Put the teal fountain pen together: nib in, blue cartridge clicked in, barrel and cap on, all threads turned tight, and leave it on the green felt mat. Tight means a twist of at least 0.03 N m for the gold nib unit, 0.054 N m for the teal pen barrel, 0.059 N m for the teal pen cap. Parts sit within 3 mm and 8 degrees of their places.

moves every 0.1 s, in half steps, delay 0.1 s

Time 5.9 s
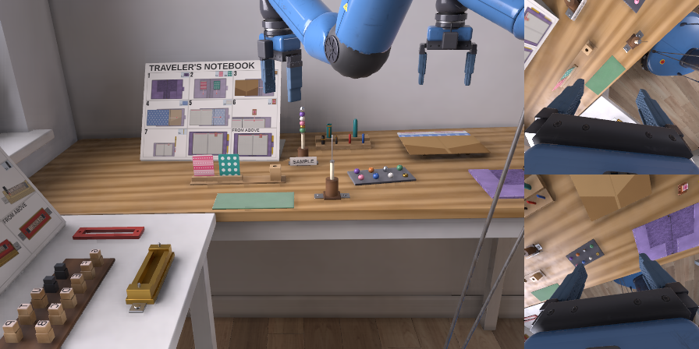C522 R609562536499600501596501472094e639521463 L509558511500600501548501412094e536522439

hold
B501500501
B504501503
R500500500 L500500500 B508503506
B512505509
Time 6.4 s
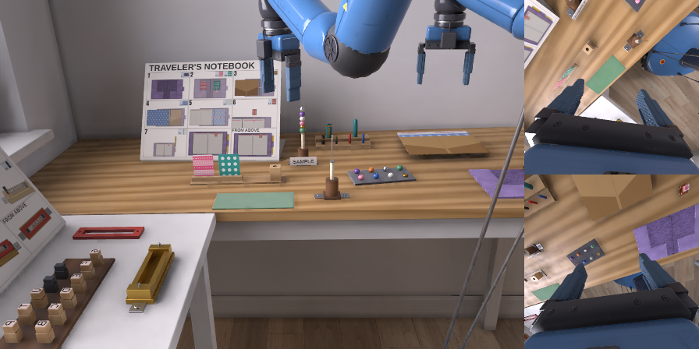C522 R607561537499600502596501473094e637521465 L507557511500600501549501413094e534522439

B515506512
B519507515
B522508517
B525509519
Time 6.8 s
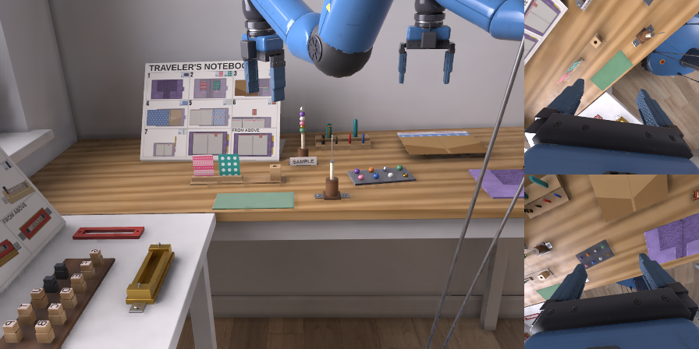C522 R593562546499600501598501478094e629521474 L495558515500600501553501415094e527522443

B527509521
B529510522
B530511524
B531512525
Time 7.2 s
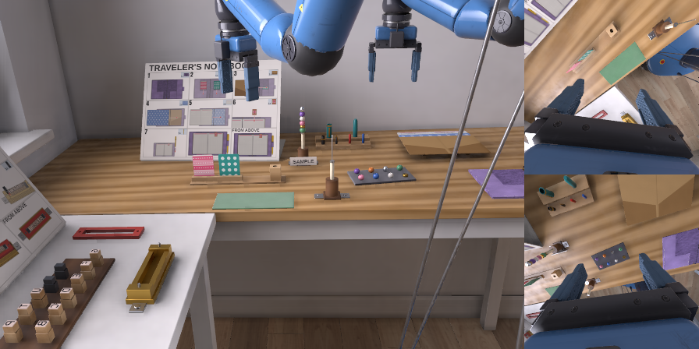C522 R577562555499600501599501484094e615521486 L481558518500600501559501419094e516522449

B532512525
B533512525
B533512526
B532512525
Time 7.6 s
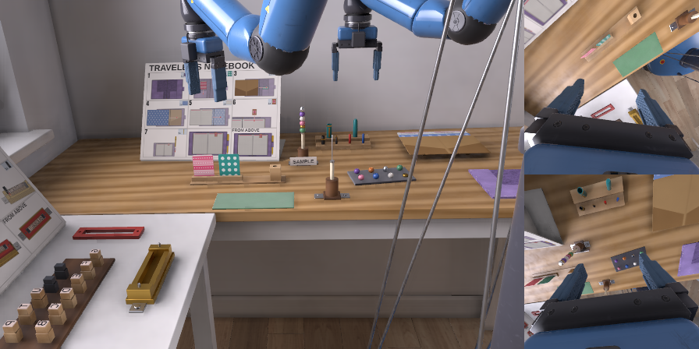C522 R552562566499600501600501493094e599521499 L460558520500600501566501424094e503522454

B530511523
B528510522
B526510521
B524509519
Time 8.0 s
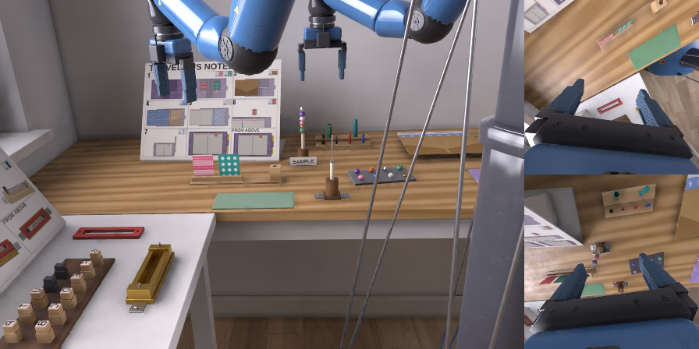C522 R533562573499600501600501499094e584521510 L444558521500600501570501429094e491522458

B521508516
B518506514
B514505511
B511504508
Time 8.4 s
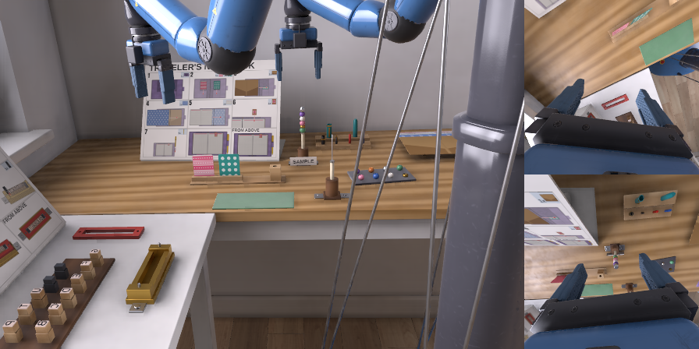C522 R522562576499600501600501503094e574521516 L435558521500600501573501432094e483522460

B507502506
hold
hold
hold
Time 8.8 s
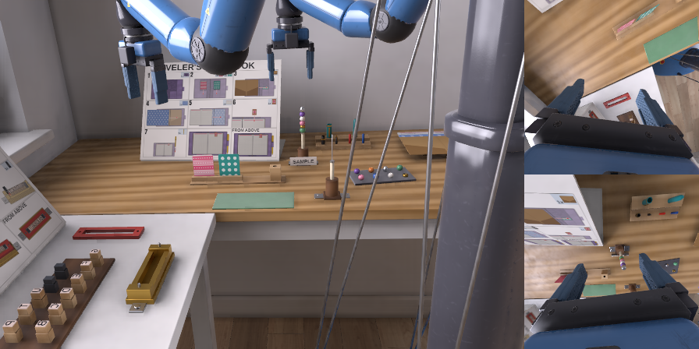C522 R519562577499600501600501504094e571521517 L433558521500600501574501432094e482522461

hold
hold
hold
R509512502503522505460 L523504517503504495460
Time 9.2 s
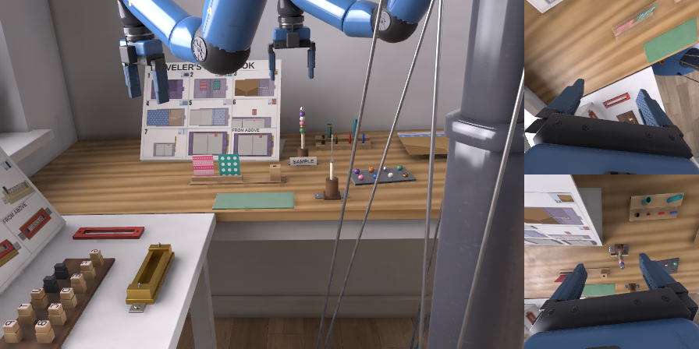C522 R520562576499600501600501504094e571521517 L433558521500600501574501432094e482522461

R520522506507546513460 L551504535504510489460
R531530509510564518460 L575504548505514485460
R537536510511574522500 L589506557508516482460
R539540509508578527460 L594508560510516481460
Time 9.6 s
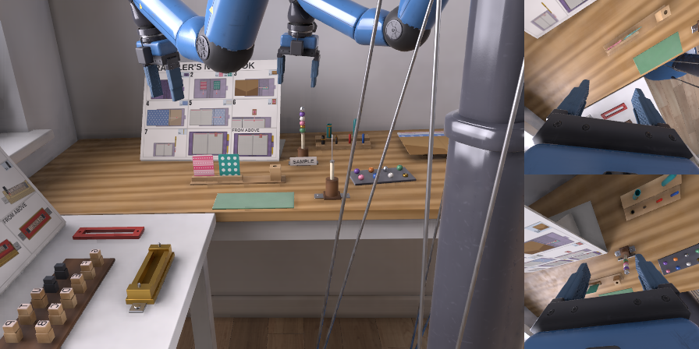C522 R527570578487598513587517453060e580527510 L451560532513599505565496424055e485522464

R537538510505580530460 L593508562509516479467
R535538510503580532470 L593510562509518479500
R535540510502580534500 L591508563512516481500
R537538510499578537500 L591506563512516481500
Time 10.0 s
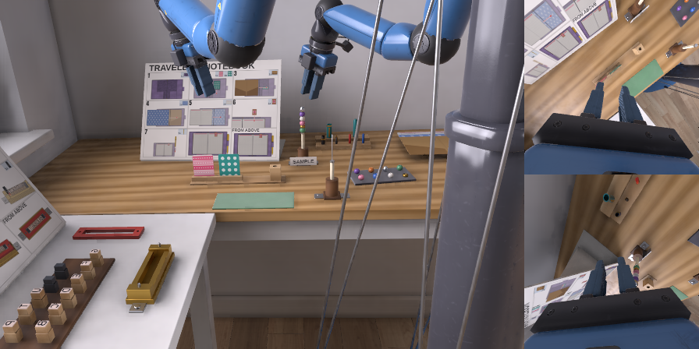C522 R534577580476594525544533417023e591532499 L469561545527596509556493417029e489520469

R537538510495576540500 L593506562512516481500
R537538510492574543500 L595508562514516480500
R537538510490572545500 L593508562514516480500
R537538510489568548500 L591506563514516480500
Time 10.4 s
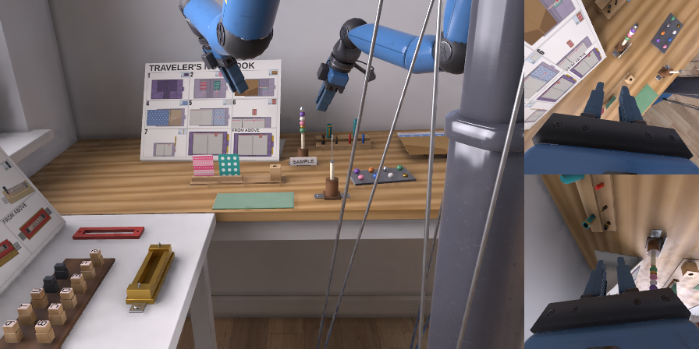C522 R543587583462584539473530409023e599534489 L493563560544589513542493409029e493517476

R537536510487566550500 L591504563516514482500
R535534508487562548500 L591506565518514481500
R530530507487552542500 L591506563516514482500
R522518505490534529500 L586504558517512484500
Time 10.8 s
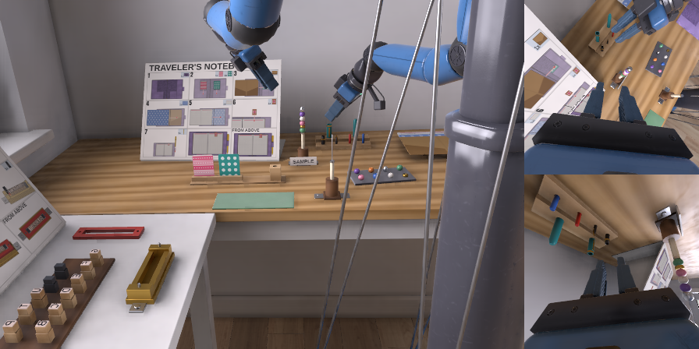C522 R550593585455575549433507426023e603535482 L511565572556581517532498405029e497511484

R511508502495516515500 L574504550515510486500
R502504501499506506500 L547502534510506489500
L523500519507504494500
R500498498500500500500 L508500506
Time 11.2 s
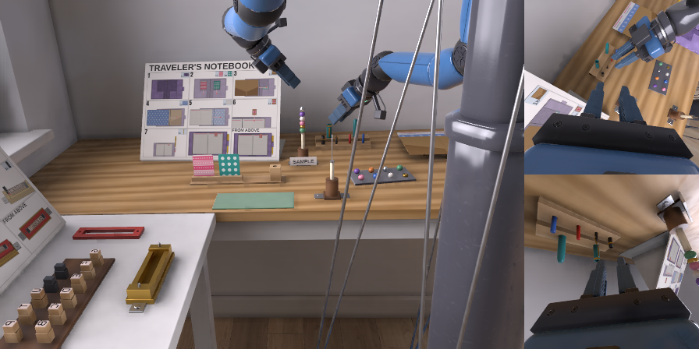C522 R551595585453572551427500432023e603535481 L523566580563575520526503404029e499505491

R500498498
hold
hold
hold
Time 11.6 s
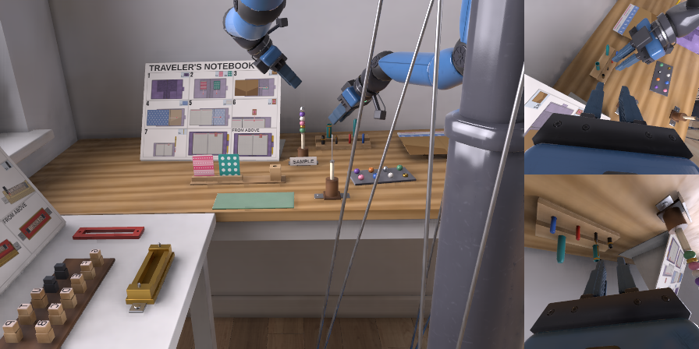C522 R551595585453572551427500432023e603535481 L523566580563575520527503404029e499505491

R492512510
R482526519500502500500
R475534526
R474540529
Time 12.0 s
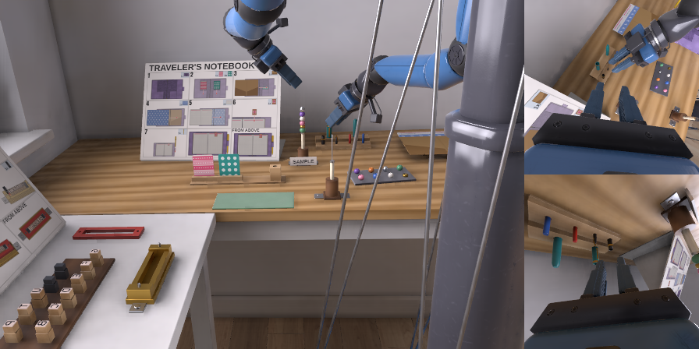C522 R548600589453572551426500432023e601535487 L523566580563575520527504404029e499505491

R475538524
R480530519
R485522516
R489516513 L500498500
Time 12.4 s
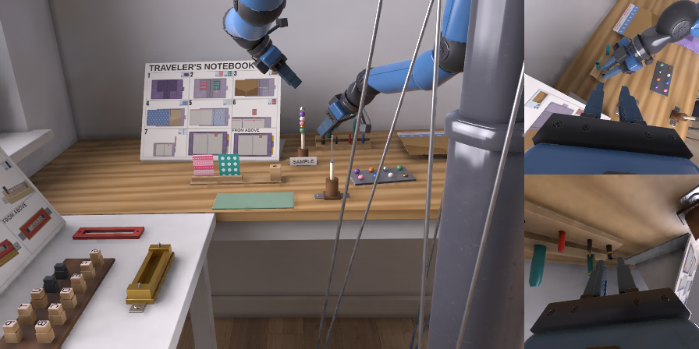C522 R543607594453572551426500432023e598534495 L523566580563575520527503404029e499505491

R494510508
R497506503
hold
hold
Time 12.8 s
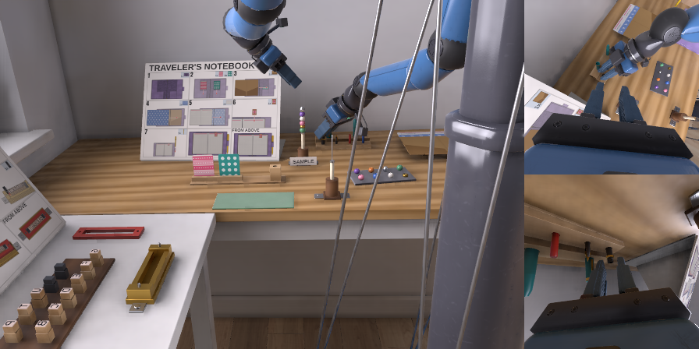C522 R542609595453572551426500432023e597533498 L523566580563575520527503404029e499505491

R502498500500500500478
hold
R500500500
hold
hold
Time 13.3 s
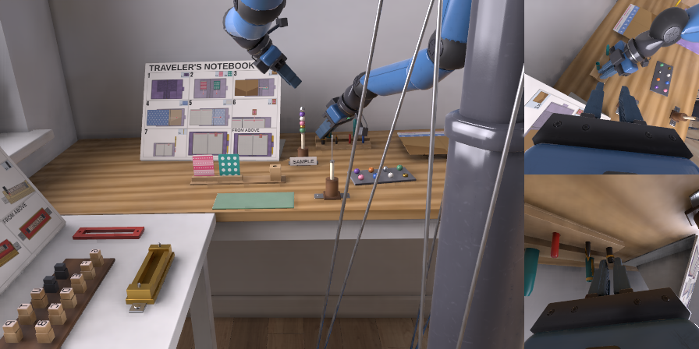C522 R542609595453572551426500432009e597533498 L523565580563575520527503404029e499505491

hold
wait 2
R500488500
R500474498
R499454496499502504500
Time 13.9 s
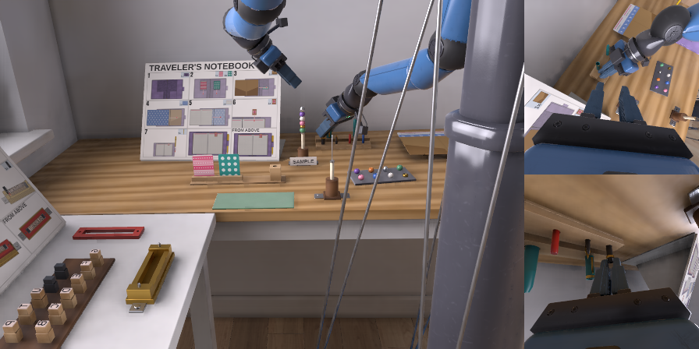C522 R542605595453572551426500433009e597533496 L522566580563575520527503404029e499505491

R497434495496506509500
R489414490491514523500
R481400482484524539500
R478394478480528548500
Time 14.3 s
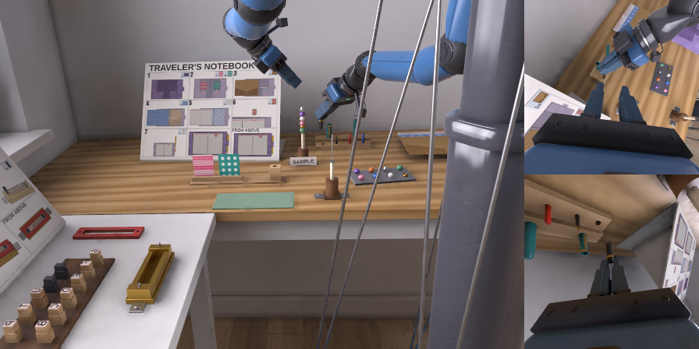C522 R539585592446566552420478444009e600535489 L523566580563575520527503404029e499505491

R476390475476530553500
R476388475472530556500
R474392475472526556500
R472412476475520549500
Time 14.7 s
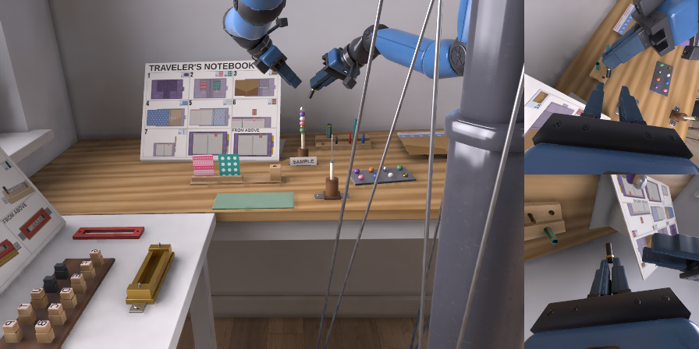C522 R535564587434553553426442467009e603535482 L523565580563575520527503404029e499505491

R470438478481516540500
R468474485487510524500
R469504489494504510500
R478512495
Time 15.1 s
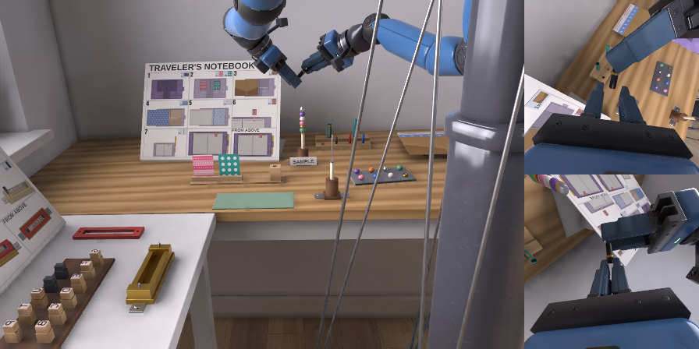C522 R528557584429546554436425480009e604535480 L523565580563575520527504404029e499505491

R489508498500500502500
hold
R500500498
hold
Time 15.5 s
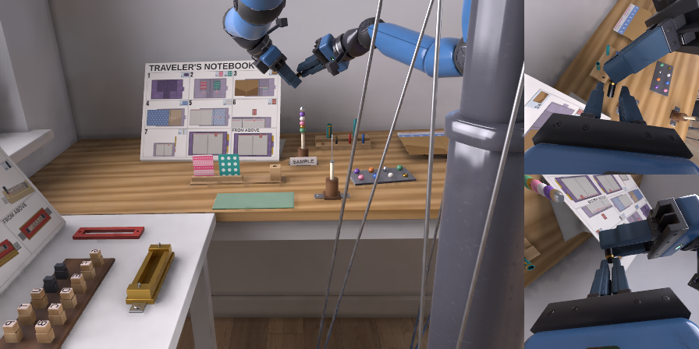C522 R526558583429545554437425480009e604535480 L523566580563575520527503404029e499505491

hold
hold
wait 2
R500504498
R497506497
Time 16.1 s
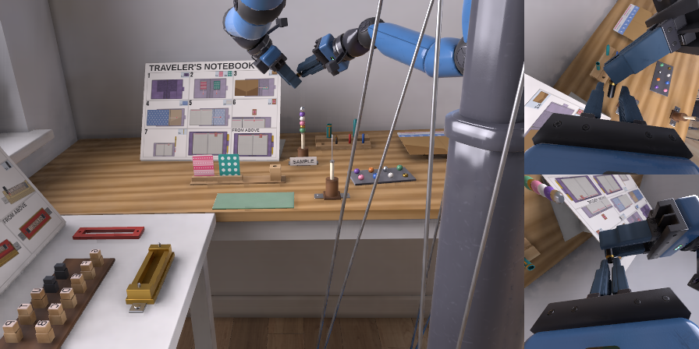C522 R526559583429545554437425480009e604535480 L523566580563575520527503404029e499505491

R497504497
hold
hold
L500500500500500500470
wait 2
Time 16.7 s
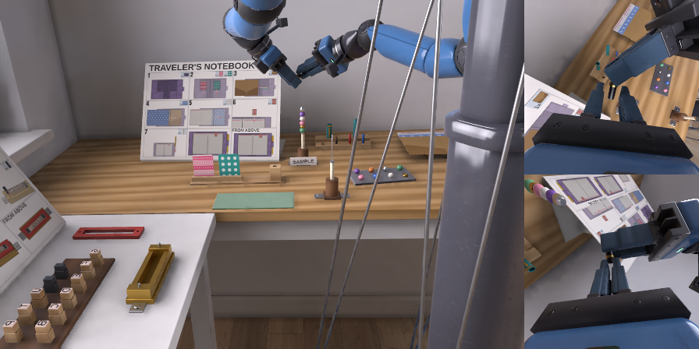C522 R526559583429545554437425480009e604535480 L523566580563575520527503404029e499505491

hold
hold
R500500498
R500500498500500498511
